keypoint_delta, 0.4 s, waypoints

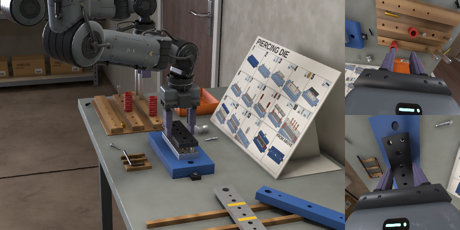R 25 528 1279, 0 100 1, 96 0 29, 52. L -82 449 1564, 0 100 0, -29 0 96, 40. Base. Camera 605, 0 35 94, 100 -1 0

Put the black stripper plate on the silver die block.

R501505500510500503491500497 L500500500 B500500500
